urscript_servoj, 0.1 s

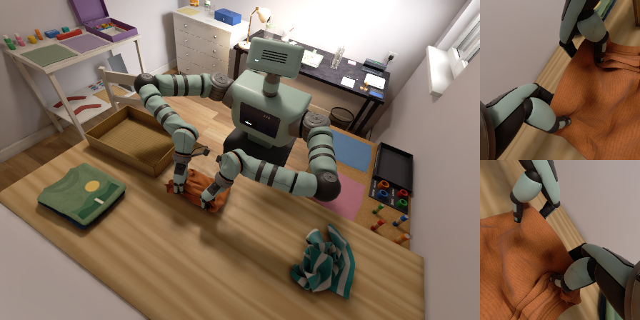R joints 98 62 -81 116 85 -76 88, 521 -100 62, -2 -2 -100, 95 31 -3, 6, tips 14 33 103, 19 51 105, 4 52 105. L joints 97 46 -75 109 86 -88 97, 521 20 62, -2 2 -100, -95 30 2, 3, tips 12 -30 104, 18 -45 105, 4 -46 105. Torso joints 204. Base. Camera 873 245 794, -62 -24 -75, -49 86 12
servoj([1.7111, 1.0751, -1.4145, 2.0249, 1.4873, -1.3204, 1.5316]) # right
rq_move(236) # right
set_thumb([0.014, 0.033, 0.103]) # right
set_index([0.019, 0.051, 0.105]) # right
set_middle([0.004, 0.052, 0.105]) # right
servoj([1.6866, 0.8055, -1.3131, 1.9003, 1.4962, -1.5295, 1.6859]) # left
rq_move(244) # left
set_thumb([0.012, -0.030, 0.104]) # left
set_index([0.018, -0.045, 0.105]) # left
set_middle([0.004, -0.046, 0.105]) # left
set_torso([0.204])
set_base([0.000, 0.000, 0.0000])

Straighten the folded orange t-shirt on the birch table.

servoj([1.7123, 1.1013, -1.4072, 2.0918, 1.4178, -1.3329, 1.5960]) # right
rq_move(255) # right
set_thumb([0.016, 0.057, 0.091]) # right
set_index([0.017, 0.033, 0.097]) # right
set_middle([0.004, 0.042, 0.101]) # right
servoj([1.6931, 0.8278, -1.3165, 1.9657, 1.4368, -1.5328, 1.7468]) # left
rq_move(253) # left
set_thumb([0.016, -0.059, 0.090]) # left
set_index([0.016, -0.027, 0.096]) # left
set_middle([0.004, -0.037, 0.100]) # left
set_torso([0.205])
